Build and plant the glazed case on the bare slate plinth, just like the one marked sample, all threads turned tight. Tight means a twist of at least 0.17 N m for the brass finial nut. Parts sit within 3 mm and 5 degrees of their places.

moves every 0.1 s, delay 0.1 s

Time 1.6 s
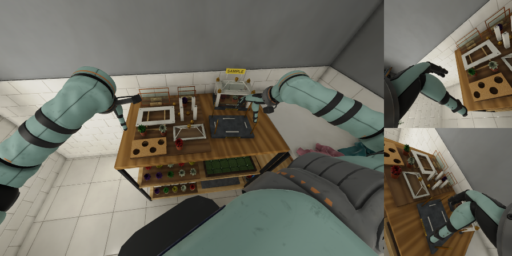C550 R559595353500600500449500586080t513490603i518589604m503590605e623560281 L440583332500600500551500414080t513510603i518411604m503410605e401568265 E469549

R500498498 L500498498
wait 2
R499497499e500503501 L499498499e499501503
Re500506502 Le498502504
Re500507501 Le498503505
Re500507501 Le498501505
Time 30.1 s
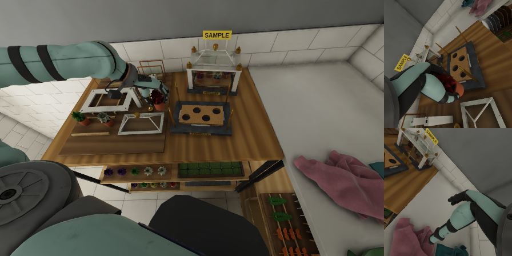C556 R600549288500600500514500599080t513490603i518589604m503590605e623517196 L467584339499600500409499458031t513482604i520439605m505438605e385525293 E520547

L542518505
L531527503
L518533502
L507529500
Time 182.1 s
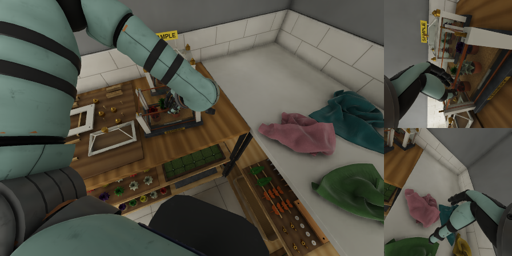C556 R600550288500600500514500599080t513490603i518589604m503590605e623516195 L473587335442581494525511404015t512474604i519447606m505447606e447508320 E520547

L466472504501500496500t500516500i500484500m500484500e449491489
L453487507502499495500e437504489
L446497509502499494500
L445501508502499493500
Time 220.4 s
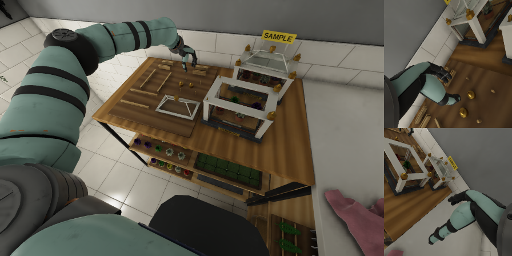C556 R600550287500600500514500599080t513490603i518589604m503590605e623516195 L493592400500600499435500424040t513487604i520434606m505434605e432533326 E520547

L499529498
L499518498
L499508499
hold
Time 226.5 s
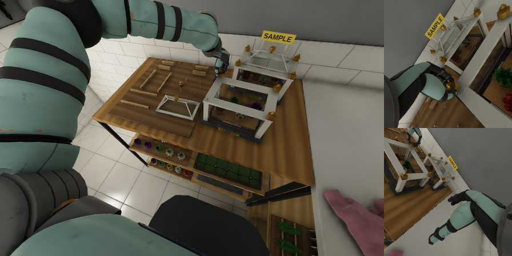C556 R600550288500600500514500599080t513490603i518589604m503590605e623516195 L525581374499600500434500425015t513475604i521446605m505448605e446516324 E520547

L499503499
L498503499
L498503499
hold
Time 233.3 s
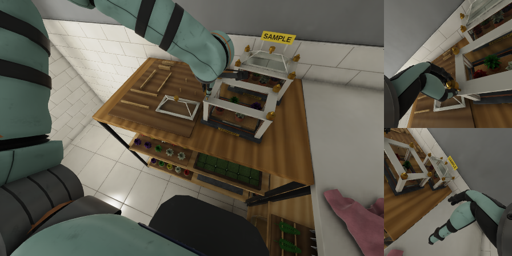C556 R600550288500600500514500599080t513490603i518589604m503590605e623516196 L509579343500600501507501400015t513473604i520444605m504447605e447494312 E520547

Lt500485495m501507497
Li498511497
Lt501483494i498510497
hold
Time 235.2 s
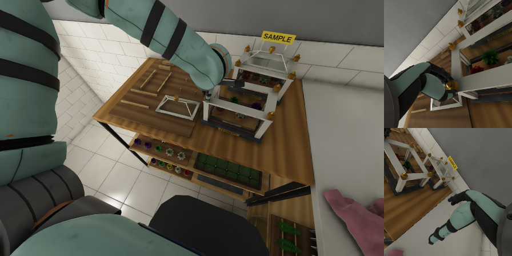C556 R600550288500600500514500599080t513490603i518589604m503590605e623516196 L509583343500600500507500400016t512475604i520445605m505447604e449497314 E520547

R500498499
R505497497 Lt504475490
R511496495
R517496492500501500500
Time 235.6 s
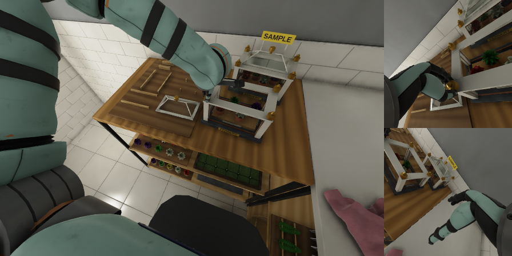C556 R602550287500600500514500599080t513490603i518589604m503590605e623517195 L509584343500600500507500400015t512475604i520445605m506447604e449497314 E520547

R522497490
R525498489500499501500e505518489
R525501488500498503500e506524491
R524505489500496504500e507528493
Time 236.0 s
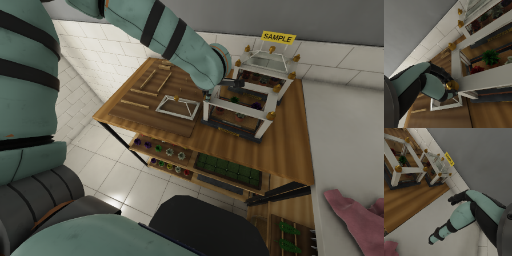C556 R611549283499600500514500599080t513490603i518589604m503590605e625523190 L509583343500600500507500400015t512475604i520445605m506447604e449497314 E520547

R522510492500493505500e508533497
R516514496501489506500e508536505
R508519503501485507500e508537511
R498522511501481508500e508538522 Le500501501
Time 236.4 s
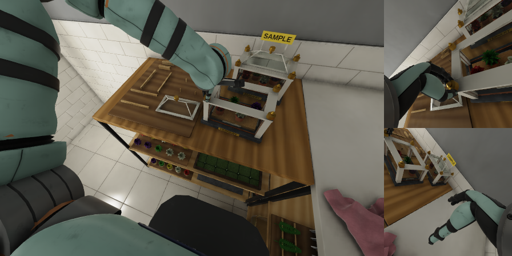C556 R621554280491600501503500600080t513490603i518589604m503590605e628538189 L509583343500600500507500400016t512475604i520445605m506447604e449497314 E520547

R488523519502476507500e507538533
R477521527504472506500e504536542
R466517533505468505500e501529551
R456512536505465503500e497521558
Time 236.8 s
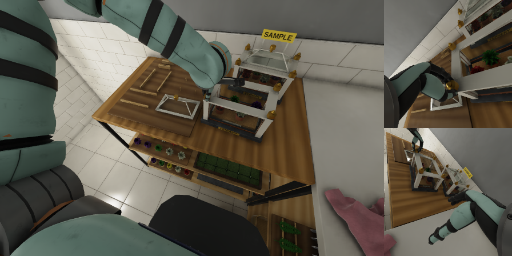C556 R616564288480598498468495595080t513490603i518589604m503590605e630554203 L509583342500600500507500400016t512475604i520445605m506447604e448497314 E520547

R449507537506465501500e493514563
R445499536507465499500e489503563
R443494532507466497500e485495561
R443491527507468496500e482489557
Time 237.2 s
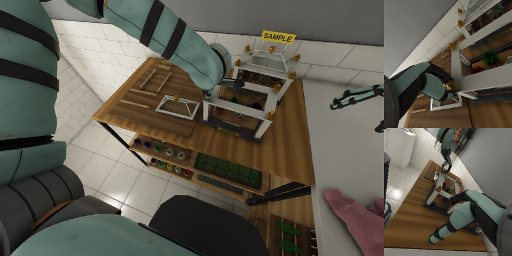C556 R595568304480598494423488563080t513490603i518589604m503590605e628560229 L509583342500600500507500400016t512475604i520445605m506447604e448497314 E520547

R446489522506470495500e480484551
R452488516506473494500e479482544
R458489512505477494500e479481536
R465490508504481495500e481482529
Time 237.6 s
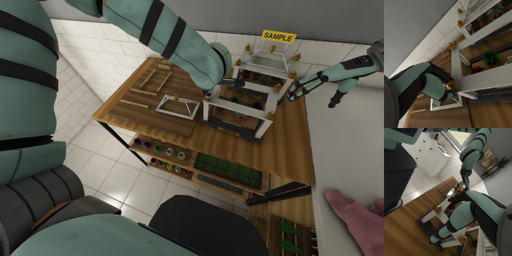C556 R572564315491599496402492519080t513490603i518589604m503590605e619552252 L509583342500600500507500400015t512475604i520446605m506447604e449497313 E520547

R473491505504485495500e484485522
R481494503503490496500e487489517 Lt505475489m499510496
R488495502502494498500e492494509
R495497500
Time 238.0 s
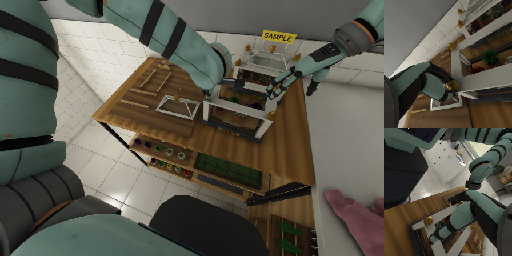C556 R560561318499600499400499495080t513490603i518589604m503590605e613545262 L509583342500600500507500400015t513475604i520445605m506447604e449497314 E520547

R498499499500499500500
hold
hold
hold
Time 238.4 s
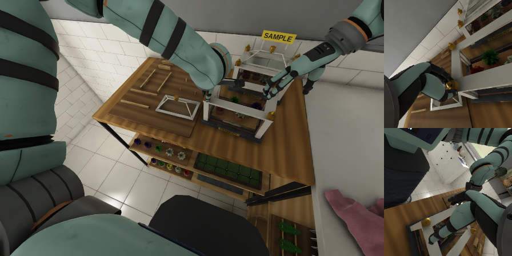C556 R559561318500600500400500492080t513490603i518589604m503590605e612545263 L509583342500600500507500400015t513474604i520445605m505448604e449497314 E520547

hold
hold
R501499500
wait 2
R499507499t500501500i500499500m500499500 L499499500500523500500t503477491i499512496m500509497
R499516499t500506501i500494501m500493500 L499499501500542500500t501489497i499505499m500504499
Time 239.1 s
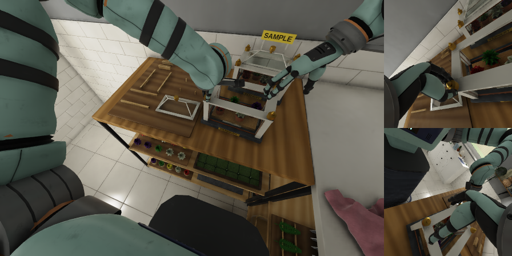C556 R559561318500600500400500492080t513490603i518589604m503590605e612545263 L509583342500600500507500400015t513474604i520445605m505448604e449497314 E520547

R498523500t500511501i500488501m500488500 L498499501500530499500t500501500i499500500m500500499
R499527499500501500500t500515501i500486501m500488500 L499498500t500501500i500499500m500499500
R501523498t500513500i500488500m500488500 L501497499500499500500t499501500i500498500m500497500
R501516498t500512500i500489500m500488500 L501495499500494500500t499501500i500498500e508495498
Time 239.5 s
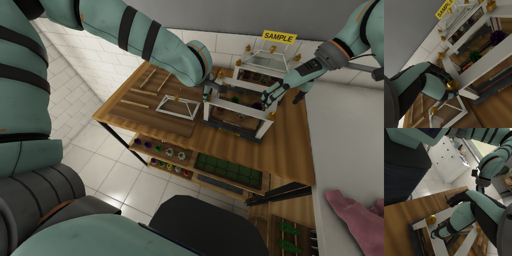C556 R559571318500600500400500493066t513500605i518578606m503579605e613551261 L509583342501600500467500406018t514477604i519444605m505447604e436502316 E520547

R500508499t500511500i500490500m500488500 L500494499500490500500t500503500i500496500m500496500e512492497
Rt500506500i500495500m500495500 L499493498500487500500t500508500i500493500m500492501
R498498499t500505500i500496500m500495500 L500491499500485500500t500509500i500495500
Rt500507499i500495499m500498499 L500492499500484500500t499506500m500494501
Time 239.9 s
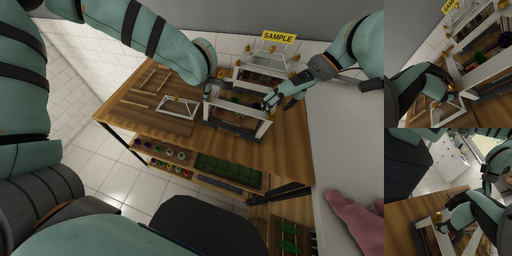C556 R559576318500600500400500493041t513513605i518566606m503566605e612555261 L509581342501600500480500402026t513480605i520440605m505443604e439499314 E520547

Rt500501500i500498500m500498500 L500492499500484500500t500502500
Rt500506499i500494499m500497499 L501491499500484501500t500499500
Rt500498500i500501500m500499500 L501491499500485501500
L500492499501487500500
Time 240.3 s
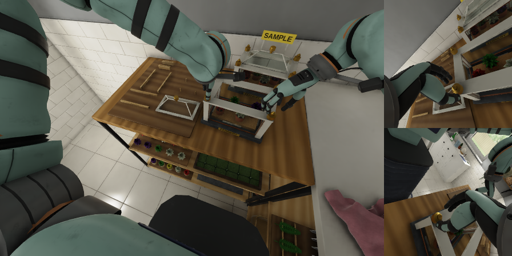C556 R559576318500600500400500493034t513517604i518562605m504564605e612555261 L509578342500600500505500400036t513486605i519437605m505437605e446494312 E520547

L499495499500490500500
L499496499500493500500
hold
L499498499500499500500
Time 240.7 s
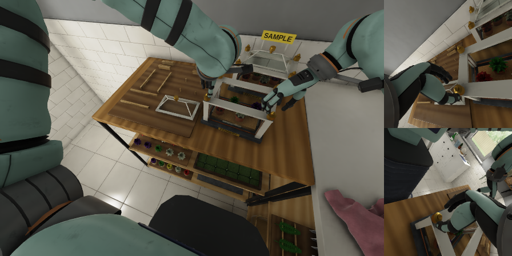C556 R559576318500600500400500493035t513515604i518563605m504563605e612555261 L509576342500600500521500402035t513485605i519437605m505437605e451492310 E520547

hold
hold
R500507499t500502500i500498500m500498500 L500507499t500497500i501503500m500503500
R500515499t500507500i500493500m500493500 L500515499i500501500m500502500
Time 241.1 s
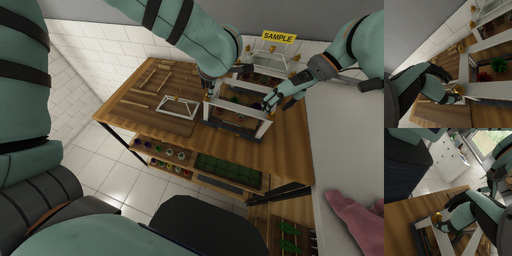C556 R559576318500600500400500493035t513515604i518563605m504563605e612555261 L509576342500600500522500402035t513485605i519437605m505437605e451492309 E520547

R499516500t500509500i500491500m500491500 L500516499t500493499i500503499m500503499
R499513500t500504500i500498500m500499500 L500513499t500496500i500504500m500504500
R499506499t500499500i500499500m500499500 L499507499t500496500i500505500m500505500
Rt500503500m500496500 Lt500497500
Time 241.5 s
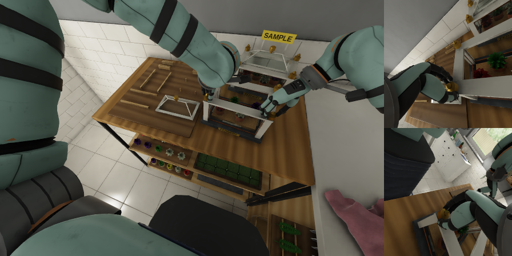C556 R559583318500600500400500493023t513522604i518557605m504557605e612559260 L509583342500600500522500402026t513479604i520441605m505441605e454495311 E520547

Rt500503500i500501500m500496500 Lt499496500i500505500m500505500
R500499499501503499500i500501500m500496500 L499498499500504500500i500505500m500505500
R500499499500523499500t500501500i500499500m500501500 L500499499500523500500t499500500i500501500m500501500
R499499499500544500500t501504499i500496500m500499500 L499499499500544500500t500496499i500501499m500501499
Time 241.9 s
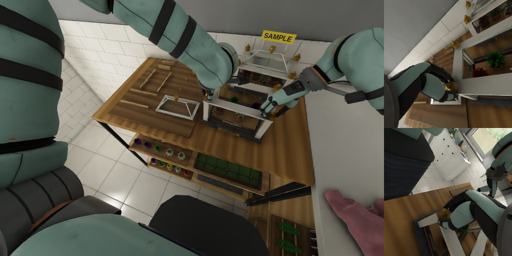C556 R559584318501600500400501500020t512523604i518558605m504554605e612560260 L510583342500600500514500401019t513478605i520446606m505445606e453495312 E520547

R499499498501552500500t501507498i500494499m500498499 L498499499500553500500t501492498i500502499m500503498
R499498498501553500500t501508498i500494499m500497499e516496478 L497499499500554499500t501489497i499503499m500504498e449522507
R499498499501551501500t501508498i499493498m500497499 L498499499500550499500
R499498499501547501500 L498499500500547500500i499505499m500506499
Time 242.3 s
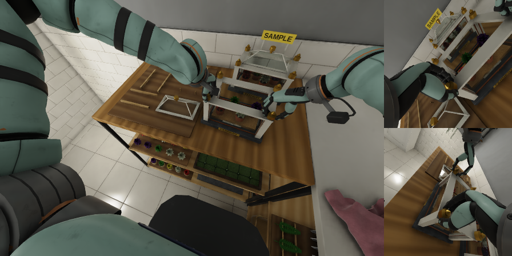C556 R559584318501600500429501570017t512525604i518556605m503554605e620559249 L510584342499600500441499420018t515476604i520446605m505445605e432503316 E520547

R499498499501544501500t503509498i499493498m500496499 L498499500500545500500t498491498m500506498e478519503
R499498499501543501500 L499499501500543499500t498492498e480534509
R499498499500543500500 L499499501499543499500e483544512
R499498500500547500500t502509498 L498499501499547499500
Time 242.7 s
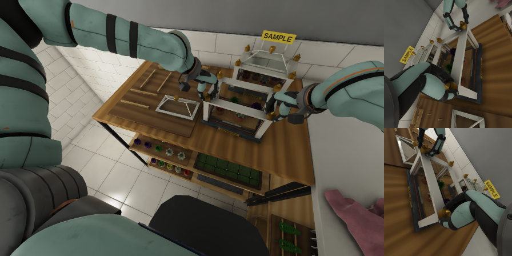C556 R559584318500600500490500599017t512525604i517556605m503553605e621553250 L509584342498600501403499475017t515476604i520446605m506446605e421513318 E520547

R499498500500552500500 L499499500499552499500
R499498499500554499500 L499498500499554499500
R499498500500546499500t501507498i500495499m500498499 L500498500499547499500t498493498i500504499m500504499
R499498500500508499500t501503500i500499500m500499500 L500499500500509499500t499498500i500501500m500502500e506513504
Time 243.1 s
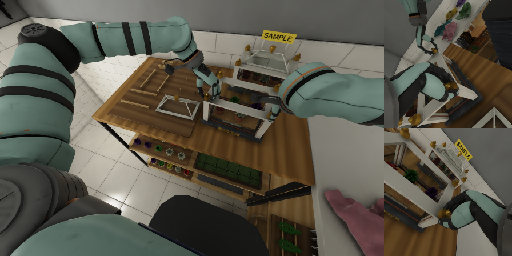C556 R559584318499600500562500579017t512524604i517555605m503552605e612540262 L509583342499600500413499549017t515476604i520446605m506445605e424529324 E520547

R499498499500467499500t501500500i500501500m500501500 L500499499500467500500t500501500i500499500m500499500
R500498498500449500500t502500500i500502500m500502500e527546468 L500498499500449500500t500502500i499499500
R500499499500446500500t501499500i500502500m500502500 L500498499500446500500t501502500i499498500m500499499
R500499499500448499500t500498500i500502500m500502500 L499498499500449500500t501502500i500498500m500498500
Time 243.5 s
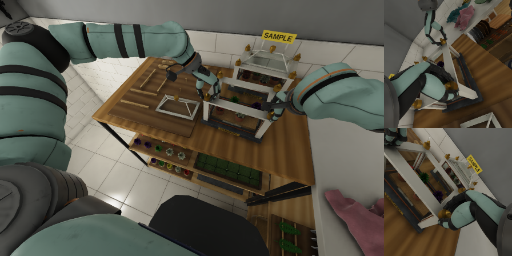C556 R559583318500600500521501598020t512523604i517557605m503554605e616546258 L509584342499600500400499505021t514477604i520444606m506443606e420528322 E520547

R500499499500450500500 L499498498500452499500m500498500
R501499500500451501500i500500499e505521486 L500498498500452499500
R501499500500451501500i500499500m500502500 L501498499501451499500
R500499500500450501500t500499500i501500500m500503500 L501498500501449500500
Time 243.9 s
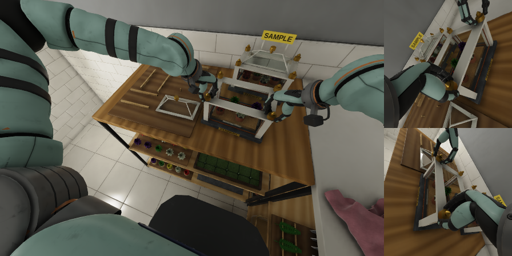C556 R559583318501600499447501585023t512521604i517558605m503556605e621556248 L509584342499600499423499436024t515479604i520442606m506441605e421515318 E520547

R500499500500448501500i500500501 L500498500501447500500t499501500
R499498500500446500500t500505500i500496500m501495500 L500498499501445500500t498495500i500506500m499505500e553477499
R499498499500446500500i500495500m501495500 L501498499501445501500t498495500
R499498499500458500500i500495500m500495500 L500497499501458501500m500505500
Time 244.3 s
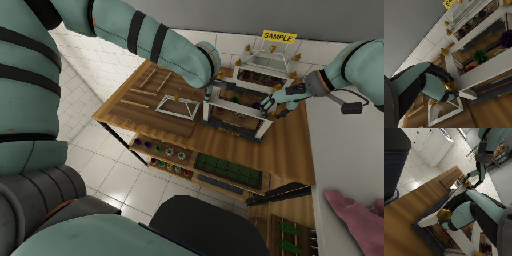C556 R559583318501600500402501520021t512522605i518557606m503556605e617560254 L509584342501600499494499400021t514478605i520444606m505444605e437506319 E520547

R499498499500480500500t500502499i500497499m500501499 L499497499502480501500t501497499i499501499m500500499
R499498499500508499500t500507498i499495498m500500499 L499498499501507501500t503493498i499502499m500501499
R499499499500535499500t500509497i499494498m500499499e513507481 L499498499500534500500t503490497i499503498m500502498
R499499499500550500500t500507498 L499498499500549500500t503492498m500502499
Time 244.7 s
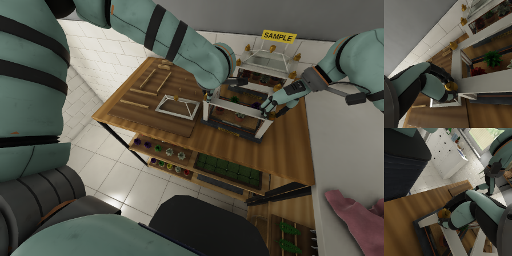C556 R559583318501600500400501508019t512524604i518556605m504555605e613559258 L510583342500600500506500400019t512477604i520446605m505445605e447503317 E520547

R499498499501553500500t501508498 L499499499500553500500t501492498i499505499m500504499e449524504
R500498499501552500500t501509497 L499499499500553500500t500491498
R500499499501551501500t502510497i500494498m500498499e507490491 L498499499500551499500t499490498i499505499m500505499
R500498499501549501500 L498499500500550499500m500506498
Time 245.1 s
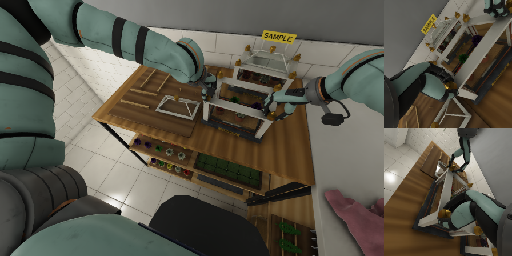C556 R559584318501600500437501578018t512524604i518556605m503555605e621557248 L510584342499600500433499426017t515475604i520446605m505445605e426512319 E520547

R500498500500547501500t501509498 L499499500500547499500i500506499e484522502
R499498500500546500500 L499499501500546499500e489538508
R499498500500549500500 L499499501499548500500t498491497
R499498500500552500500 L499499500499552500500
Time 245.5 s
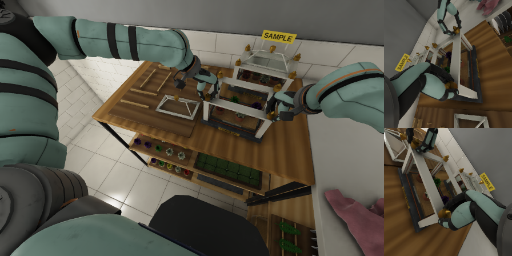C556 R559584318500600500505500600018t512524604i518555605m503555604e620551252 L509584342499600501401499489016t516475605i521446606m505445605e418523320 E520547

R500498499500554500500 L499499500499555499500
R500498499501549500500t501508498i499495499 L500498500499550499500t497493498i499504498m500505498
R500497500500512499500t500503500i500498500m500499500 L500498499499513499500t499498499i499502499m500502499
R500498499499470499500t500499500i500501500m500501500 L500498499499470500500t500501500i500499500m500501500
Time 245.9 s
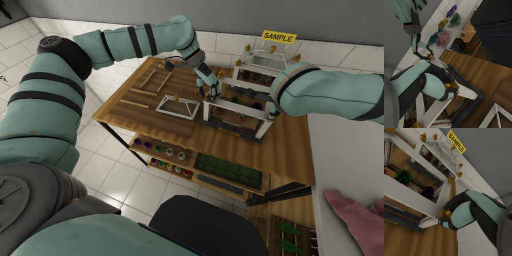C556 R559584318500600501567499574018t512523604i518555605m503555604e610536265 L510584342500600500417500557017t516475604i521446606m505445605e427535325 E520547

R501499498499451500500i500503500m500502500e527546469 L501498499500450501500t500502500m500499500e475478489
R502499498500446500500t500499499i500503500m500502500 L501499499501446501500t500502500i500499500m500499500
R501499499500448500500 L500499499500448500500t500503500i500498500m500498500
R500499500500450501500t500499500m500501500 L500498498500451499500t501503500i500498500
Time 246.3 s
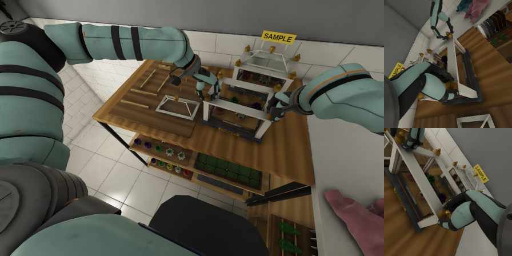C556 R559584318501600500503500600022t512522604i518558605m503556604e618550255 L509584343498600501401498488021t515477604i521444606m506443605e418527321 E520547

R500499500500451501500 L500498498500451499500i500497500m500499500
R500499500500449501500i500499500e500519495 L500498499500449499500t499501501
R500499500500448501500m500501500 L501498499501447499500t498501500
R500498500500447501500t500499500i500501500 L501498499501446500500i499500500
